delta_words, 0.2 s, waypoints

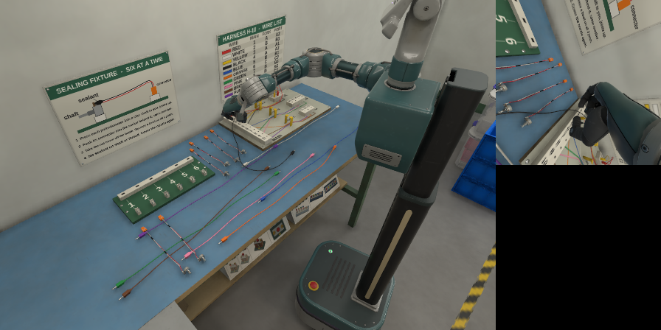R -51 668 1056, 16 91 37, -92 0 40, 9, tips 17 30 107, 18 64 108, 7 44 74, -10 40 66, -21 39 60. Base. Camera 1608, -1 65 76, 100 1 0

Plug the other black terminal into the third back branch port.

R right 2 up 2 near 1 tipaway 0t500500500i500499500m500500499r500500500l500500499 B453509467
